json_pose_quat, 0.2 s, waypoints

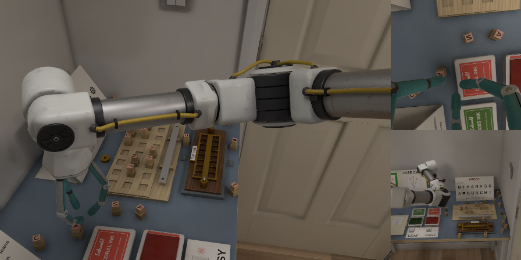R 621 -117 105, -1 0 -100, -97 23 0, 23, tips 0 -27 200, 11 7 200, -11 7 200. Base. Camera 234 145 691, 35 -68 -64, -87 -49 5
{"arm": {"position": [0.621, -0.117, 0.105], "rotation": [0.002, 0.622, -0.783, -0.002], "gripper": 0.023, "thumb": [0.000, -0.027, 0.200], "index": [0.011, 0.007, 0.200], "middle": [-0.011, 0.007, 0.200]}, "base": [0.000, 0.000, 0.000]}

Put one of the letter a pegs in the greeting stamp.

{"arm": {"position": [0.642, -0.121, 0.069], "rotation": [-0.002, 0.846, -0.533, -0.002], "thumb": [0.000, -0.026, 0.200]}}
